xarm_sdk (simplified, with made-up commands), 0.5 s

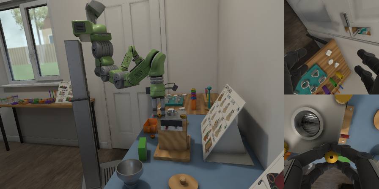R 291 -681 193, 1 -1 -100, -32 -95 0, 0, tips 18 -10 145, 18 6 143, -18 9 145, -18 -5 143. L 512 429 329, 52 28 -81, 72 38 59, 98, tips 19 57 147, 18 -57 147, -18 -57 147, -18 57 147. Base. Camera 49 -1425 466, 21 95 -21, 97 -24 -8
right.set_servo_cartesian([291.2, -680.8, 192.7, 179.9, -0.8, -18.4])
right.set_gripper_position(0)
right.move_thumb(18.4, -9.7, 144.7)
right.move_index(18.4, 6.1, 143.4)
right.move_middle(-18.4, 9.1, 145.4)
right.move_ring(-18.4, -4.6, 142.7)
left.set_servo_cartesian([512.5, 428.7, 328.6, 144.0, 0.0, 118.0])
left.set_gripper_position(659)
left.move_thumb(18.8, 57.0, 146.6)
left.move_index(18.4, -56.7, 146.9)
left.move_middle(-18.4, -56.6, 147.0)
left.move_ring(-18.4, 56.7, 146.7)
base.move(0.0, 0.0, 0.0)

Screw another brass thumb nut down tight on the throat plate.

right.set_servo_cartesian([291.6, -680.5, 193.7, 179.4, -0.5, 40.1])
right.set_gripper_position(238)
right.move_thumb(18.0, -25.8, 146.6)
right.move_index(18.4, 25.4, 146.5)
right.move_middle(-18.4, 25.5, 146.5)
right.move_ring(-18.4, -27.0, 146.5)
left.set_servo_cartesian([512.5, 429.1, 328.5, 144.0, 0.0, 118.0])
left.set_gripper_position(661)
left.move_thumb(18.8, 57.1, 146.5)
left.move_index(18.4, -57.1, 146.9)
left.move_middle(-18.4, -56.9, 147.0)
left.move_ring(-18.4, 57.0, 146.7)
base.move(0.0, -0.1, 0.0)
